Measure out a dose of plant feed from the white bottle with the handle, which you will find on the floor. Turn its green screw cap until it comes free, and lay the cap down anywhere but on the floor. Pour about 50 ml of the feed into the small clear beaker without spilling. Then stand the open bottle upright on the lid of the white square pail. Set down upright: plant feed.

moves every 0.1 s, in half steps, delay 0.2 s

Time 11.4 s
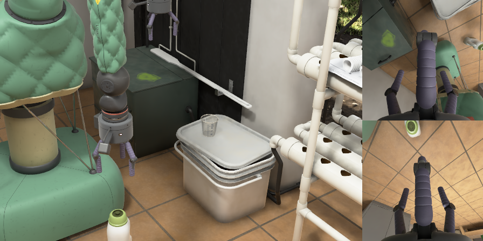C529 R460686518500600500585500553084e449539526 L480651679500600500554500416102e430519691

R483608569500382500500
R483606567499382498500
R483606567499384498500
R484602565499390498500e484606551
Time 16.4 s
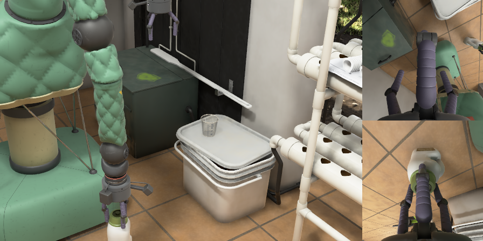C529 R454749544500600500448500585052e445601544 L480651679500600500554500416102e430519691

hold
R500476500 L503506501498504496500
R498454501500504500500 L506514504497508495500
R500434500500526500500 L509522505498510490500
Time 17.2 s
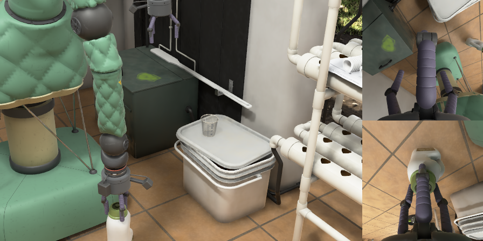C529 R454737544500600500470500595052e444589545 L483656680506600498547495412102e431523693

R498432501502578499500 L513534505495518485500
R501436502502574499500 L514534502497518484500
R501436506500572500500 L513534500497520484500
R502434510500574500500 L512536501496520482500
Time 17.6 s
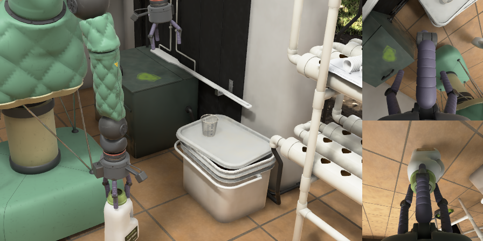C529 R454727544500600500512500599052e443578545 L485662681513599494538490408102e432528696

R503432516500580500500 L513536499496522482500
R507428521499586498500 L512538497495524480500
R510428531499590498500 L513538494494524478500
R513430538500592500500 L510538493493524479500
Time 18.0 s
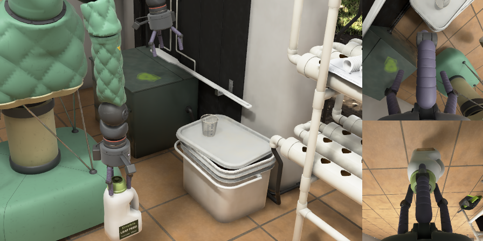C529 R455716545500600500554500584052e446566544 L487669681521597490525485404102e432535699

R515436546502594499500 L507538490492524477500
R518442549502594499500 L506534489494524477500
R519446555502594499500 L502534486494524477500
R521450559500594500500 L502528486494524477500
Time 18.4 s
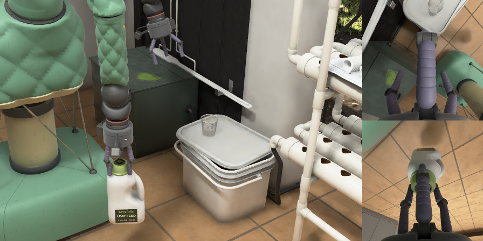C529 R458705552500600500590500544052e448556547 L489676679531593482508479403102e431543703

R521454561500592500500e529464529 L498528481494524477500
R523460564500592500500e533468529 L497526479494524477500
R523464564502592499500e535474528 L496524478494522477500
R522466567502594499500e532474531 L494522477493522475500
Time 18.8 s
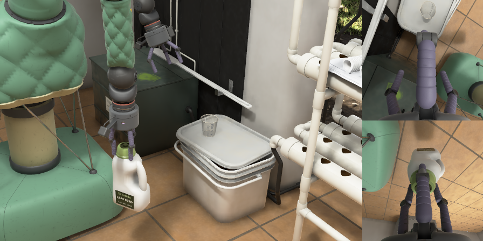C529 R461697562500600499600500490052e452549552 L490682677540588474491475404102e429550705

R525464568502594499500e530478537 L492518473493520475500
R525468568502594499500e535482537 L489518472493520475500
R525466568502592499500e535476537 L488514470493520475500
R522468567502592499500e533478538 L487510471492520473500
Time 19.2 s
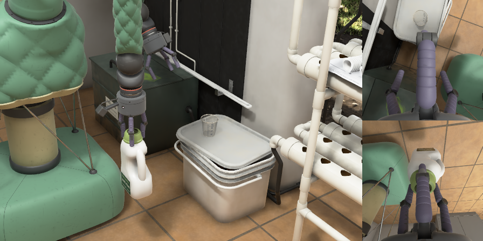C529 R466691574500600500579500439052e458545558 L489686672548580464475474407102e427558707

R524466566500592500500e523480545 L483510468492520473500
R525466568500594500500e515480548 L483506468492518473500
R525466568500594500500e505480548 L482504466492518473500
R525466568501592497500e502482547 L480500465492518473500
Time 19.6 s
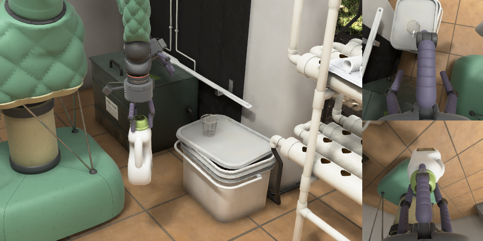C529 R470687585500600500536500407052e462541565 L487688667555570455460475412102e424565710

R525466568501592497500e499484547 L474498463491516471500
R525466568502592499500 L475494465491516471500
R525466568502592499500e507482543 L475492465491514471500
R523466569502592499500e505486544 L472490464491514471500
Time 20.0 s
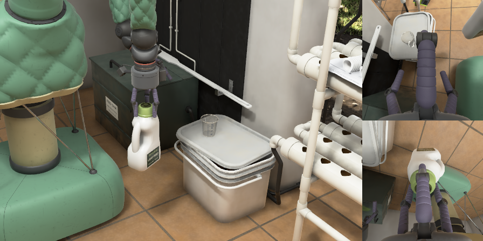C529 R475681597500600499481499402052e462537573 L484689661561558446447479418102e421572712

R525466568500592500500e502484543 L470488463488514470500
R523468569500592500500e498488543 L470486463488512470500
R525466568502592499500 L471484465488510470500
R525466568502592499500 L471482470491510471500
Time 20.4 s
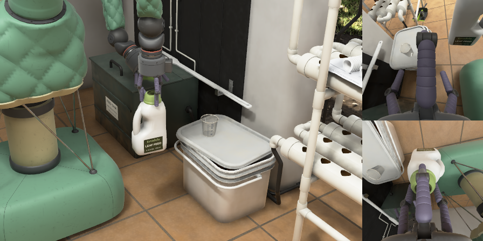C529 R479676609500600499432500427052e462534581 L479688655564544437437484424102e418580713

R524466566502592499500 L471482471490508474500
R522468567500590500500 L473480475492506477500
R522468562500584500500 L476482476493504479500
R520472557502578499500 L478482481493504481500
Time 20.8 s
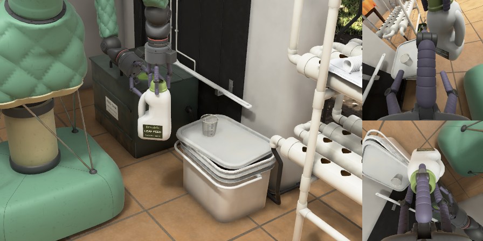C529 R484671622500600500402500480052e460533587 L474685649567528431431491429102e415586714

R515476548502564499500 L482484484495504485500
R512480536502550499500 L483486488494504487500
R508484523500532500500
R502490510 L494494496
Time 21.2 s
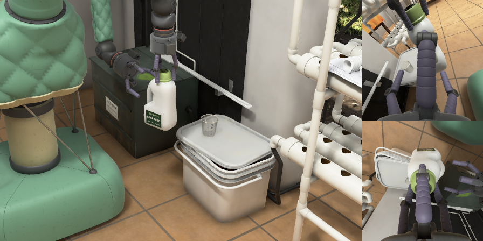C529 R487668630500600500402500517052e458533591 L471683646568520429429496430102e412589714

hold
hold
hold
hold
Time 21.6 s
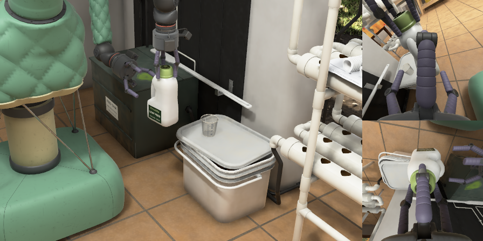C529 R488667632500600500404500527052e458533592 L470682646568517428428496431102e412590714

hold
L499496498
L499494498
hold
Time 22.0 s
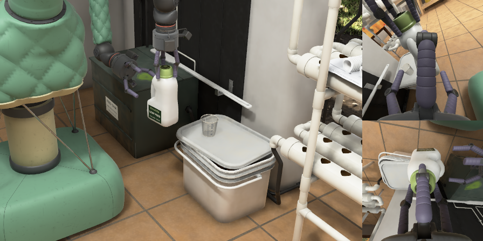C529 R488667632500600500404500527052e458533592 L470682646568517428428496431102e412590714

hold
hold
L509500487
L521502475
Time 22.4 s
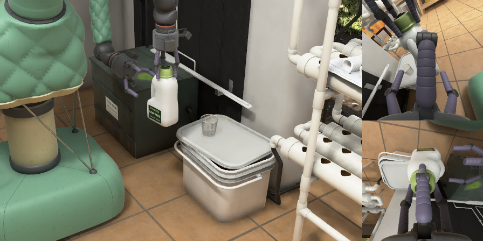C529 R488667632500600500404500527052e458533592 L470682645568517428428496431102e412589714

L532504459501502497500
L540506453
L545508449
L545508449
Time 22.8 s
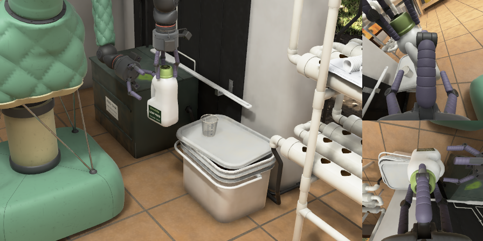C529 R488667632500600500404500527052e458533592 L475683640567517428427497431102e417590708

L542508452
L536506459
L528504470
L520502477
